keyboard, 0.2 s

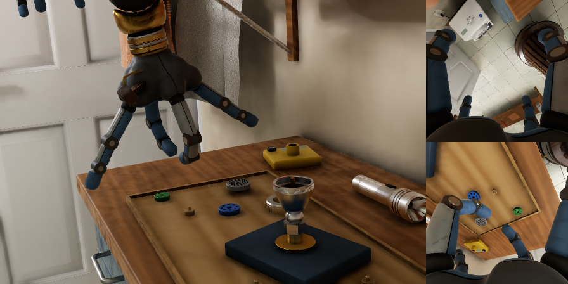R -74 259 892, 16 98 7, -46 1 89, 38, tips 0 -29 163, 146 0 158, 0 29 163, -144 0 159. L -406 7 1304, 7 100 -2, 46 -5 -89, 195, tips 0 110 179, 110 0 179, 0 -110 179, -110 0 179. Camera 355, -2 26 97, 100 7 0

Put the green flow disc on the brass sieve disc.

R> a20 f16 w28 k2 e1 j5
